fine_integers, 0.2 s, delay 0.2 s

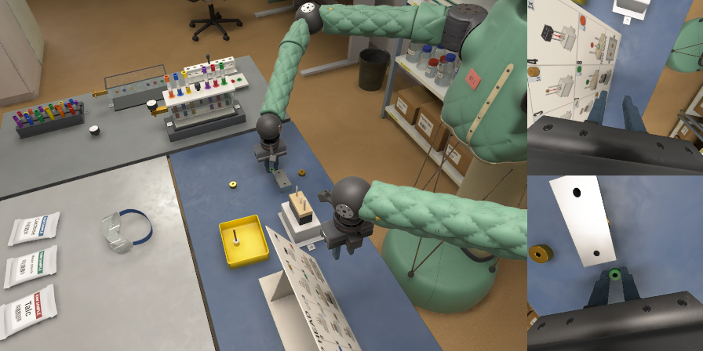R 788 -196 814, 0 0 -100, 100 8 0, 22. L 748 348 1039, 0 0 -100, -100 -7 0, 29. Camera 1017 800 1863, -13 -67 -73, -96 26 -6
78829,-19552,81389,21352,23033,8,2155,74829,34808,103869,-23012,21376,-53,2856

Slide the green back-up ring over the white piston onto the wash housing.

78787,-19531,82149,21353,23032,13,1725,74804,34811,103890,-23009,21387,-69,2856
